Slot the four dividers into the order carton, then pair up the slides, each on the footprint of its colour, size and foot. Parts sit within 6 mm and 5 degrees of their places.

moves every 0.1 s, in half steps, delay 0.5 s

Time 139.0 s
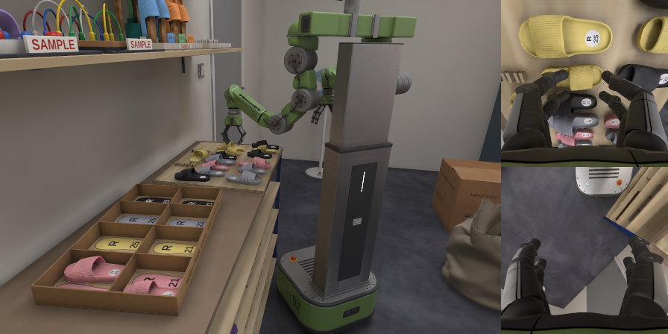C521 R607607712500600500408500461126t518426647i518574647m482574647r482426647e645572651 L478627667500600500598500480049t518533647i518468647m482468646r482533646e536592626

L502528498
L502524498
L502520498
L502512498
hold
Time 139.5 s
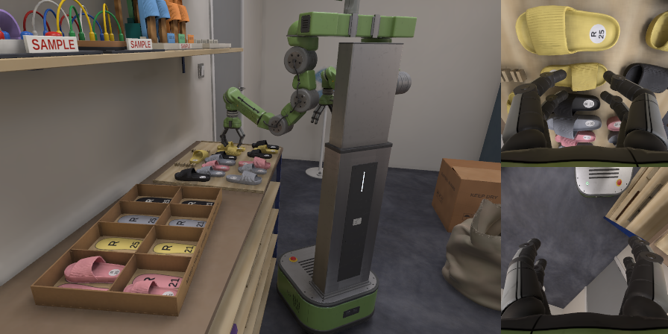C521 R607607712500600500408500461126t518426647i518574647m482574647r482426647e645572651 L476632665500600500598500481055t518536647i518465647m482465646r482535646e537594625

hold
hold
L502500500
hold
Lt500495500i500505500m500505500r500495500
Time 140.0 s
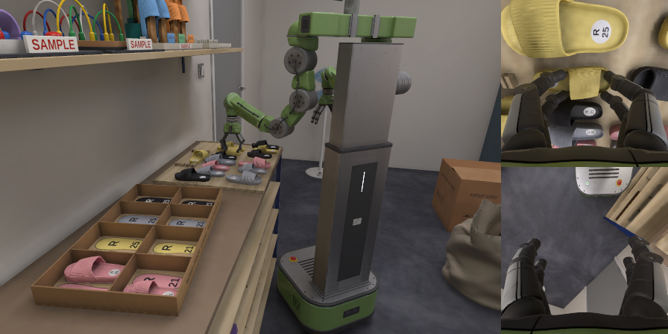C521 R607607712500600500408500461126t518426647i518574647m482574647r482426647e645572651 L476638665500600500598500481055t518536647i518465647m482465646r482535646e538596624

L502500498
Lt500494500i500505500m500505500r500495500
Lt500494500i500501500m500505500r500495500
Lm500505500r500499500
Lt500497499i500506499m500504499r500496499
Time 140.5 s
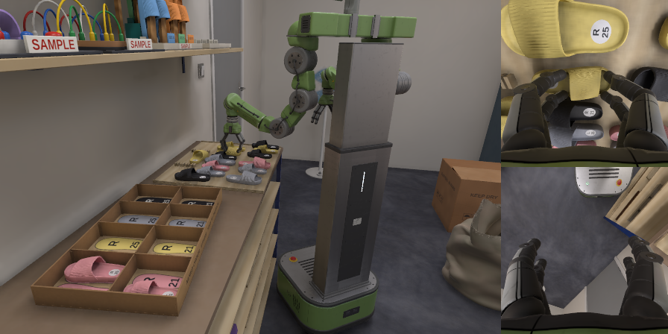C521 R607607712500600500408500461126t518426647i518574647m482574647r482426647e645572651 L476638665500600500598500481055t518536647i518465647m482465646r482535646e538596624

L500494498t500497499i500508499m500504499r500495499
L500486500
L502468500i500506499
L502452498
L502440498
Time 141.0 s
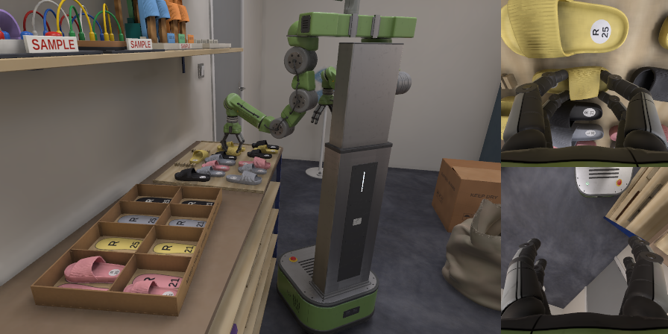C521 R607607712500600500408500461126t518426647i518574647m482574647r482426647e645572651 L476638665500600500598500481046t518529647i518468647m482471647r482531647e538596624

L501438496
L498448484500512500500
L493464463500528500500
L488480437500548498500
L485490411500566498500
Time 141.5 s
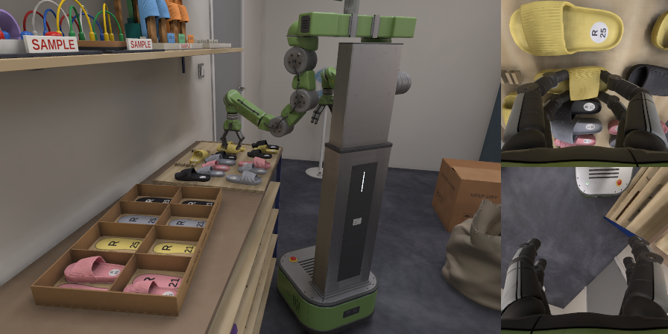C521 R607607712500600500408500461126t518426647i518574647m482574647r482426647e645572651 L476630665500600500598500481044t518530647i518469647m482472646r482530646e536592625

L483496395500578500500
L482498389498584502500
L484500387498586500500
L486500387498588500500
L486500387498586500500
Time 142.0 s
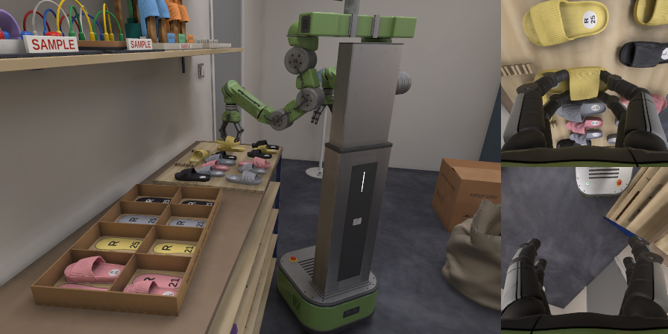C521 R607607712500600500408500461126t518426647i518574647m482574647r482426647e645572651 L474620656500600500590500457044t518529647i518469647m482472646r482530646e538585621

L486498387498586500500
L488498387498588500500
Re500502500 L488500387498588500500e492470485
L490500386498586500500
L492498386498586502500e479490478
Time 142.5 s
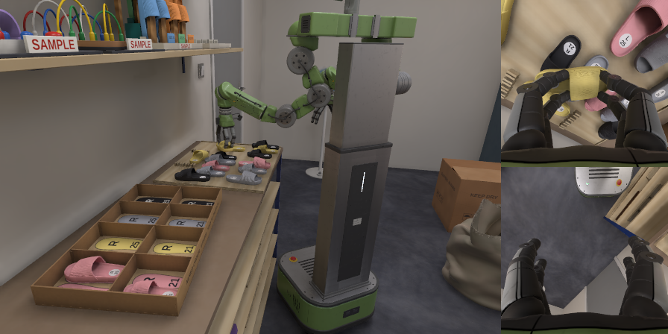C521 R607607712500600500408500461126t518426647i518574647m482574647r482426647e645572651 L469620627500600501536501407044t518529647i518469647m482472646r482529646e542579615

L493500384498588502500e475498475
Re500502500 L494498386498586500500e470490470
L494498388498586500500e465490466
L494500388498586500500
L496502392498584500500
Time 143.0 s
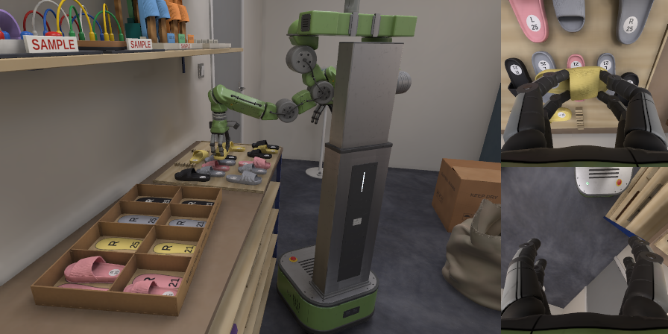C521 R607607712500600500408500461126t518426647i518574647m482574647r482426647e645572651 L466620600501600501467501406043t518529647i518470647m482472646r482529646e540573612

L497502400498576502500
L500506417498562502500
L500508437498548500500
L501510462498532500500
L501506480498516500500
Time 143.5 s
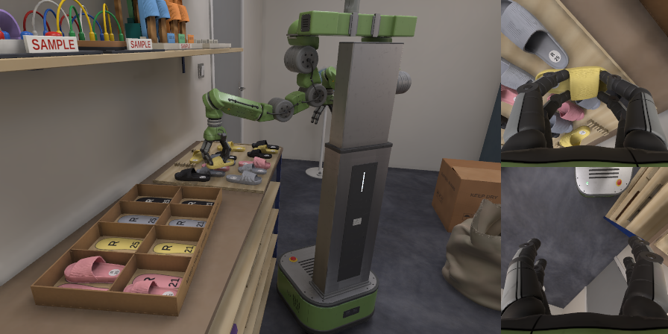C521 R607607712500600500408500461126t518426647i518574647m482574647r482426647e645572651 L464621571501600501410501456043t518529647i518470647m482472646r482529646e532571603

L501504494498506502500
hold
hold
hold
hold
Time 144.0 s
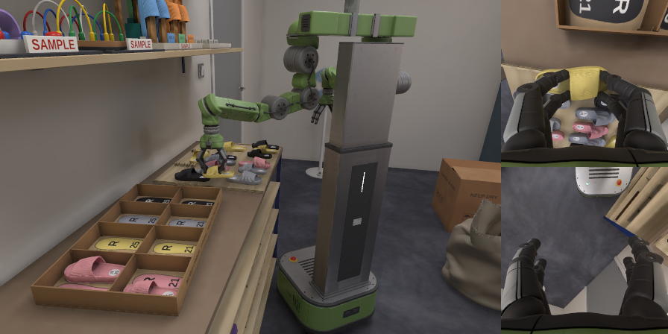C521 R607607712500600500408500461126t518426647i518574647m482574647r482426647e645572651 L463623551501600500400501508043t518529647i518470647m482472646r482529646e526568594

hold
B496503500
B489508500
B480515500
B472520500
B464525500
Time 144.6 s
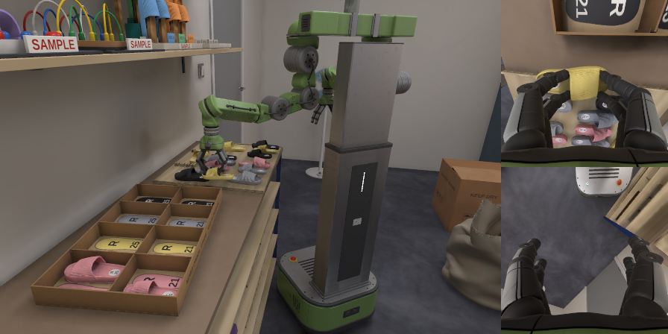C521 R607607712500600500408500461126t518426647i518574647m482574647r482426647e645572651 L463623550500600500400500509043t518529647i518470647m482472646r482529646e526568595

B458530500
B453534500
B449537500
B445540500
B444541500
